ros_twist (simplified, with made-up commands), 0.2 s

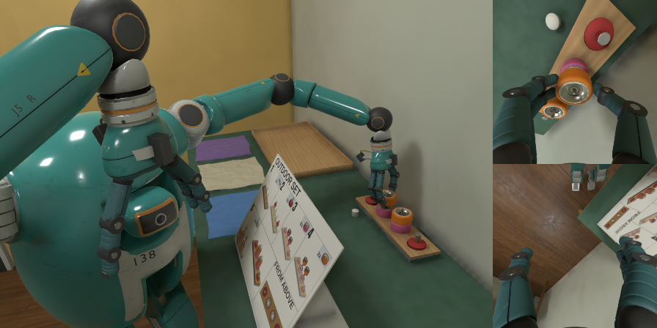R 347 -133 412, 0 1 -100, 0 100 1, 126, tips 0 -75 146, 12 74 147, -12 74 147. L 448 607 88, 18 -5 -98, 26 97 0, 49, tips 0 33 145, 12 -32 147, -12 -33 147. Base. Camera 663 -354 667, -55 72 -43, 82 57 -9

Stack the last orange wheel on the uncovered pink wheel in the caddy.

right_twist: {linear: {x: 0.000, y: 0.000, z: 0.000}, angular: {x: 0.00, y: 0.00, z: 0.00}}
right_gripper: {position: 0.126}
right_thumb: {thumb_x: 0.000, thumb_y: 0.000, thumb_z: 0.000}
right_index: {index_x: 0.000, index_y: 0.000, index_z: 0.000}
right_middle: {middle_x: 0.000, middle_y: 0.000, middle_z: 0.000}
left_twist: {linear: {x: 0.002, y: -0.003, z: -0.030}, angular: {x: 0.00, y: 0.00, z: 0.00}}
left_gripper: {position: 0.034}
left_thumb: {thumb_x: 0.000, thumb_y: 0.000, thumb_z: 0.000}
left_index: {index_x: 0.000, index_y: 0.000, index_z: 0.000}
left_middle: {middle_x: 0.000, middle_y: 0.000, middle_z: 0.000}
cmd_vel: {linear: {x: 0.000, y: 0.000}, angular: {z: 0.00}}
